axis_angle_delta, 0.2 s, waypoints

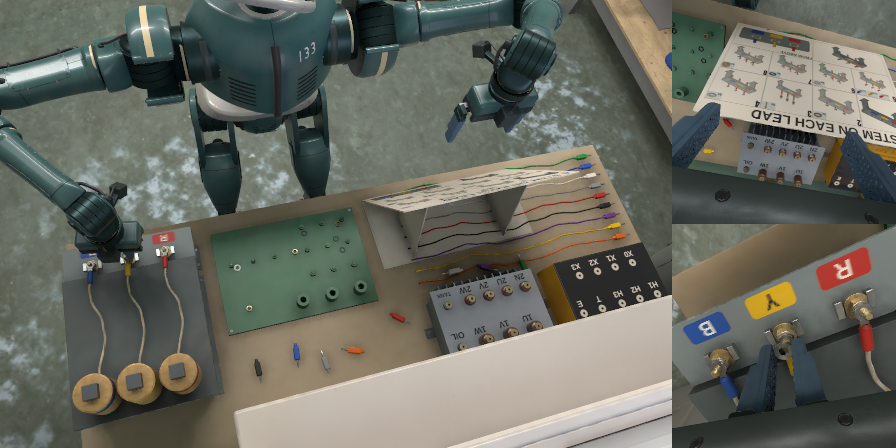R 338 -360 927, -1 0 -100, 17 99 0, 15. L 330 349 1182, 0 0 -100, 0 100 0, 110. Base. Camera 763 -141 1987, -35 20 -92, 25 96 11

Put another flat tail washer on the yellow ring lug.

right position: 0.1 0.2 -0.3; rotation: -0.71 0.70 -0.13 0.1; gripper: 1.1
left position: 0.0 -0.1 0.0
base: 0.0 0.0 0.0
